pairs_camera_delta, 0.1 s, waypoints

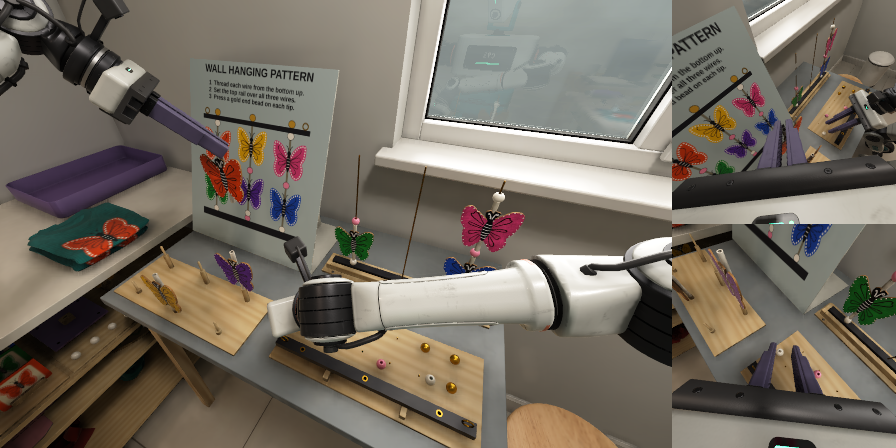R -63 162 541, -21 27 94, 94 -20 27, 28. L -207 -136 488, 66 42 62, 34 57 -75, 8. Base. Camera 1253, 0 -80 -60

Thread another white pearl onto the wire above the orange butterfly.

R: position x=-5 y=+8 z=+0 rotation rx=-0.6 ry=-0.8 rz=-0.5 | L: position x=+62 y=-36 z=-19 rotation rx=+0.3 ry=+0.1 rz=-0.2 grip=-8 | base forward=+0 left=+0 turn_left=+0.0
